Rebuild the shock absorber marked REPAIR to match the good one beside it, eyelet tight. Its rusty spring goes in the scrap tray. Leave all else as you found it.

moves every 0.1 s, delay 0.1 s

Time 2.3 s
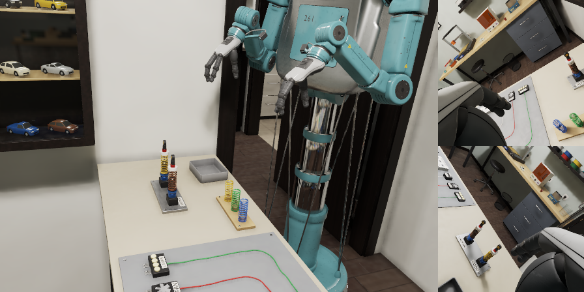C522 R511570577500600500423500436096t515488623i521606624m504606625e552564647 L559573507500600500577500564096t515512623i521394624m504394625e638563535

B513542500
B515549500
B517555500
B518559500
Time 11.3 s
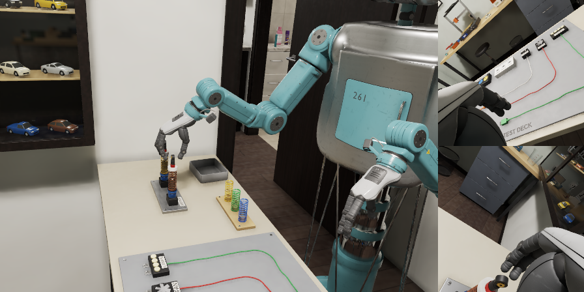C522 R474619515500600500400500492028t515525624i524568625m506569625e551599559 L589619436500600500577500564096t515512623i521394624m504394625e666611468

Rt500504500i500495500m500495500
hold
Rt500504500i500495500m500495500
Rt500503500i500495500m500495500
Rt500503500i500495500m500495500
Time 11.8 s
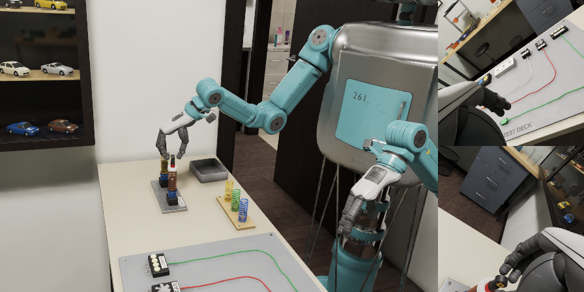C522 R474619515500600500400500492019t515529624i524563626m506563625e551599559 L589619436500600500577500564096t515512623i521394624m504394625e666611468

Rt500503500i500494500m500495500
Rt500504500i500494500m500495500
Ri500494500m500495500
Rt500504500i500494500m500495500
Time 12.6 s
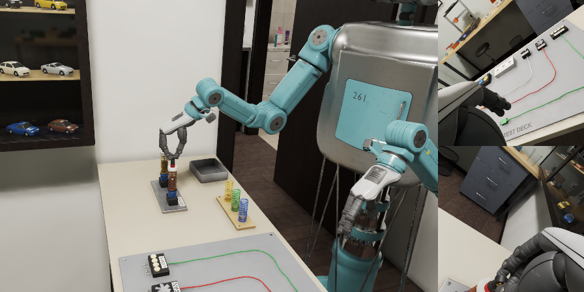C522 R474619515500600500400500492001t515537624i524555625m506551626e551599559 L589619436500600500577500564096t515512623i521394624m504394625e666611468

R499500500500476500500t501507498i498493499m500497498
R499500500500465500500t501511496i498491497m500495497
R499500499500461500500t501512496
R499501498500460499500t501514495i498490496m500497498
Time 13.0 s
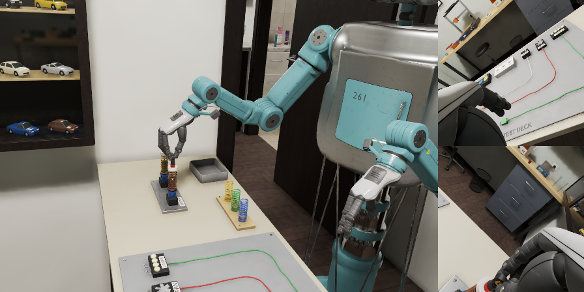C522 R474618515500600501410500457000t516537624i524555626m506548623e549598565 L589619436500600500577500564096t515512623i521394624m504394625e666611468

R499501498499460499500t500516494i498489496m499497498
R500500498499469499500t499517493i497488495
R500500499499485500500i497488496m500497499
Rt502510497i497490497m500499500
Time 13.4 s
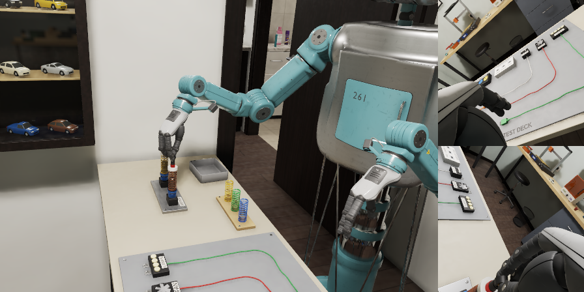C522 R473619514500600500441500419000t514541623i524553626m505545622e542593572 L589619436500600500577500564096t515512623i521394624m504394625e666611468

Rt502508497i498492497
Rt502509497
R500500501501499500500t501505498i499496498m501500500
R500500501501498500500t501500500i500500501m500501500
Rt500499500i500501500m500501500
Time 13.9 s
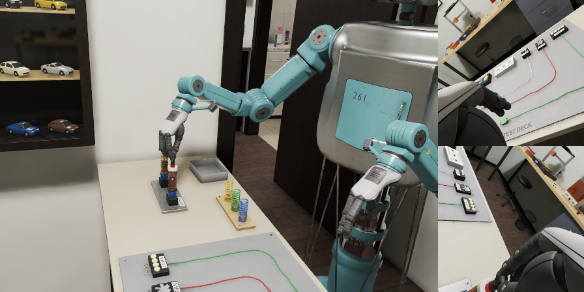C522 R473619514500600500442500419000t515541623i524553626m506545622e542592573 L589619436500600500577500564096t515512623i521394624m504394625e666611468

R500500500500499500500t500498500i499501500m500502500
R501500499500504500500t500498500i499502499m500503500
R504500499500512500500t500497500i500505500m500504501
R505500499500519500500t500490500i501511498m500515502
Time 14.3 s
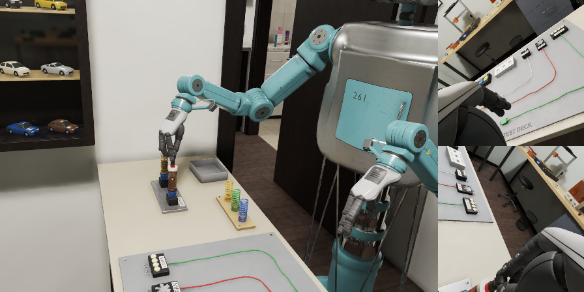C522 R473618514500600500441500419000t515538624i524555627m506546621e542592573 L589619436500600500577500564096t515512623i521394624m504394625e666611468

R504500498500524500500t500486500i500513496m501520502
R502500497500528500500t500490501i500517495m501523503
R501500498500530500500t500496500m501522502
R500500499500523500500t500499500i500502501m500507501
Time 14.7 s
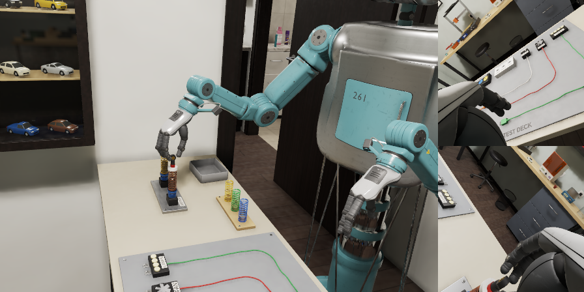C522 R474618514500600500418500443026t515526624i524568624m506566624e546596569 L589619436500600500577500564096t515512623i521394624m504394625e666611468

R500500500500511500500i500496502m500497501
Ri500495502m500493501
hold
hold
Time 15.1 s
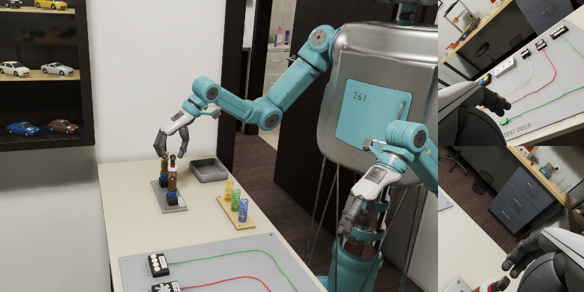C522 R474618514500600500408500462030t515525624i524570625m506570625e548597566 L589619436500600500577500564096t515512623i521394624m504394625e666611468

R491502504503500494500
R482504507506500488500
R480503501507500485500
R483503493506500486500
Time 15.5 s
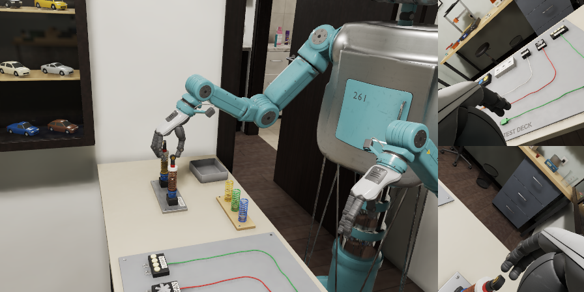C522 R471619515509600504408510462029t515525624i524569625m507569625e543593564 L589619436500600500577500564096t515512623i521394624m504394625e666611468

R488501489504502492500
R493500490502503498500
R497500491500504500500
R500499490499504500500t502501501
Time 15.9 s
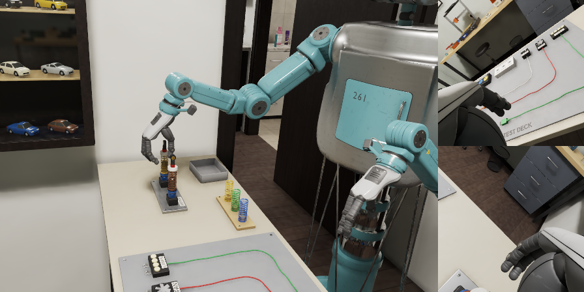C522 R466620513523597509410525465030t514524624i524569625m507569625e535584555 L589619436500600500577500564096t515512623i521394624m504394625e666611468

R505500491500504500500t502502501
R509500493500505500500t503501501
R512501498500505500500t504500500
R512501504500504500500t503497500
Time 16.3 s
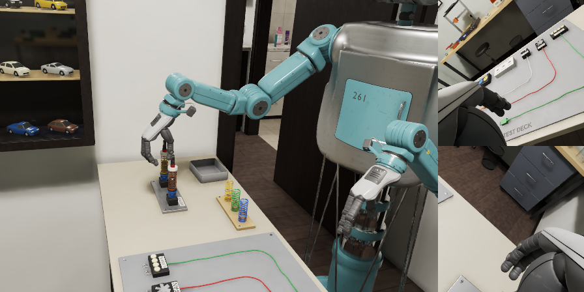C522 R467619509523597507408525471026t514528624i524569625m507569625e536584553 L589619436500600500577500564096t515512623i521394624m504394625e666611468

R509500509500504500500
R505500511500505500500t500495501
R500500512500504500500t498496501
R496500512500504500500t497496501
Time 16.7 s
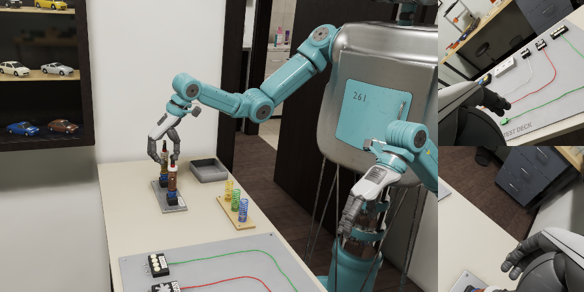C522 R471620512524597505406524478028t519526624i524569625m507569625e539588556 L589619436500600500577500564096t515512623i521394624m504394625e666611468

R491500509500504500500t496498500
R489500506500504500500
R488500500500504500500t496502499
R490499496500504501500t498504499
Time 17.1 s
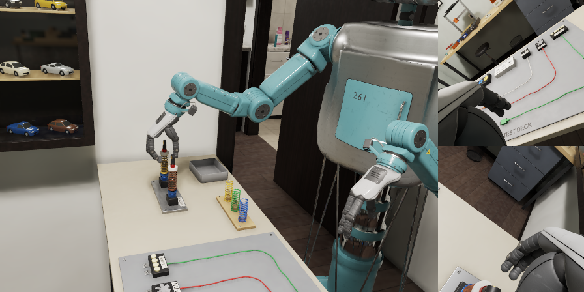C522 R469620515524597504405525482033t516521625i524569625m507569625e538587556 L589619436500600500577500564096t515512623i521394624m504394625e666611468

R494499492500504501500
R497500490500504500500t501505499
R502500489500505500500
R506500491500505500500t503503500
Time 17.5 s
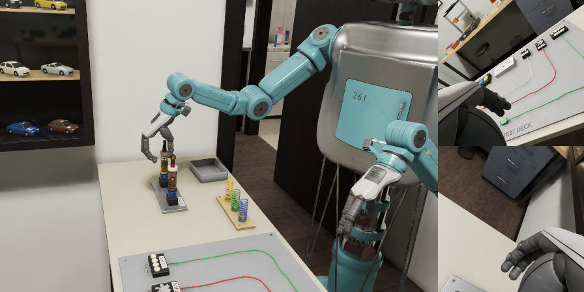C522 R465620513524597503404524488030t512524624i524569625m507569625e536584553 L589619436500600500577500564096t515512623i521394624m504394625e666611468

R510501495500504500500t504501500
R512501499500504500500
R512501504500504500500t503497501
R509500509500504500500t501495501
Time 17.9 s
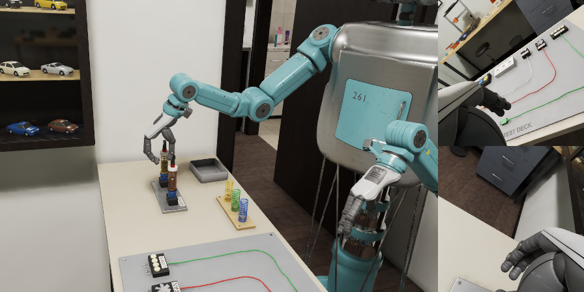C522 R468619510524597501403524495024t516530623i524569625m507569625e538586552 L589619436500600500577500564096t515512623i521394624m504394625e666611468

R505500512501505499500t499494501
R500500513501505499500
R495500512500504500500t496496501
R491500509500504500500
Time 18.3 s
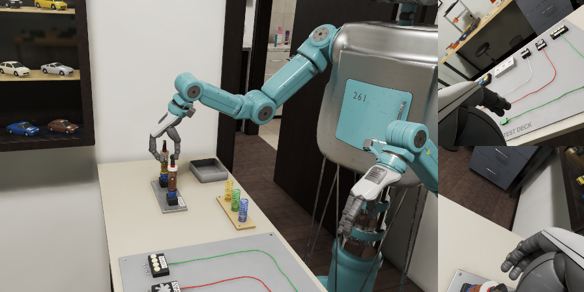C522 R471619514525597500403525501029t519525624i524569625m507569625e540588554 L589619436500600500577500564096t515512623i521394624m504394625e666611468

R489500504500504500500t496501500
R488499500500504500500t497503500
R490500495500504501500t498505499
R493499492500504501500t500505499
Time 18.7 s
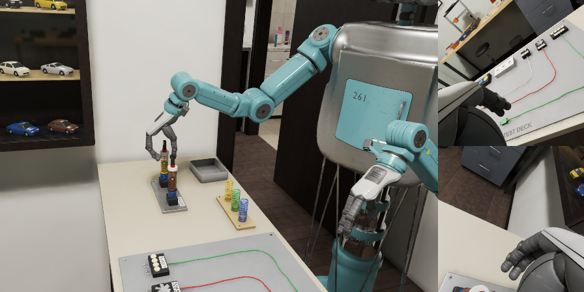C522 R467619516525597498403525508033t513521625i524569625m507569625e537586553 L589619436500600500577500564096t515512623i521394624m504394625e666611468

R499500490500504500500t502505499
R504500489500504500500t503504499
R508501492500505500500t503502500
R511500495500505500500t504500500
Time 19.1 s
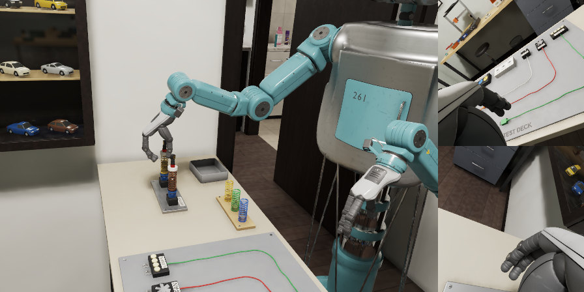C522 R466619513524597497404524513026t512528624i524569625m507569625e537584550 L589619436500600500577500564096t515512623i521394624m504394625e666611468

R512501501500504500500t503497501
R512501506500504500500t502495501
R508501510500504500500t499494501
R504500512500504499500t497494501
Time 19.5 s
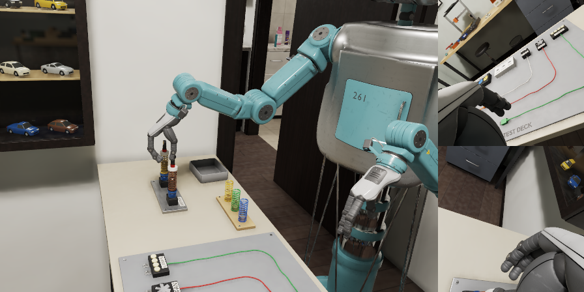C522 R471619513523597495405524520025t519529624i524569625m507569625e541588551 L589619436500600500577500564096t515512623i521394624m504394625e666611468

R499500513501504499500t496495501
R494500512501504500500t496498501
R490500508500504500500t496501500
R489499503500505500500
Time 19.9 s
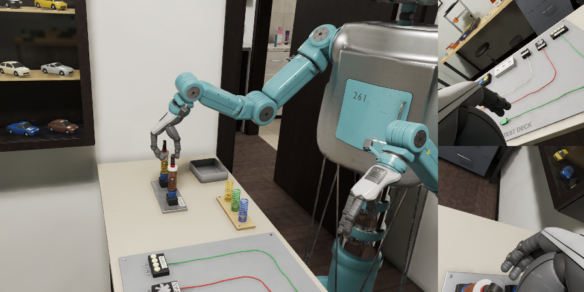C522 R470619517524597494406524525033t516521625i524569625m507569625e540589552 L589619436500600500577500564096t515512623i521394624m504394625e666611468

R490499498500505500500t498504499
R491499494500504501500t500505499
R495500491500504501500t502505499
R500500489500504500500t503504499
